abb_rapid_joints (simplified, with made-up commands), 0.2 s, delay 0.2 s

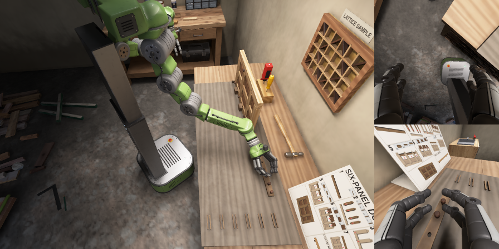R joints 54 8 14 56 101 52 -23, 285 -758 89, -15 -89 -43, -99 16 0, 20, tips 18 -18 146, 18 18 147, -18 18 146, -18 -18 146. L joints 19 -33 88 58 61 -149 132, 425 313 231, 0 0 -100, 0 -100 0, 126, tips 18 74 147, 18 -74 147, -18 -74 147, -18 74 147. Torso joints 816. Base. Camera -219 -873 989, 31 54 -78, 81 -58 -8
T_ROB_R: MoveAbsJ [54.4,8.1,14.1,56.3,100.5,51.9,-23.1], v10, fine, tool0;
T_ROB_R: g_MoveTo 20.0;
T_ROB_R: Set_thumb [18.2,-17.9,146.3];
T_ROB_R: Set_index [18.4,18.1,146.7];
T_ROB_R: Set_middle [-18.4,18.3,146.3];
T_ROB_R: Set_ring [-18.4,-18.4,146.2];
T_ROB_L: MoveAbsJ [18.8,-32.6,88.3,57.6,61.1,-149.2,132.3], v10, fine, tool0;
T_ROB_L: g_MoveTo 126.1;
T_ROB_L: Set_thumb [18.4,74.0,146.6];
T_ROB_L: Set_index [18.4,-74.1,146.5];
T_ROB_L: Set_middle [-18.4,-74.1,146.5];
T_ROB_L: Set_ring [-18.4,74.1,146.5];
Set_torso [815.6];
Set_base [0.0,0.0,0.0];

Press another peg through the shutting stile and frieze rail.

T_ROB_R: MoveAbsJ [54.2,8.0,14.1,56.3,100.5,51.9,-23.0], v10, fine, tool0;
T_ROB_R: Set_thumb [18.2,-17.3,146.9];
T_ROB_R: Set_index [18.4,17.5,146.9];
T_ROB_R: Set_middle [-18.4,18.6,146.4];
T_ROB_R: Set_ring [-18.4,-18.1,146.3];
T_ROB_L: MoveAbsJ [18.7,-32.6,88.2,57.6,61.1,-149.2,132.3], v10, fine, tool0;
Set_base [0.1,0.0,0.0];
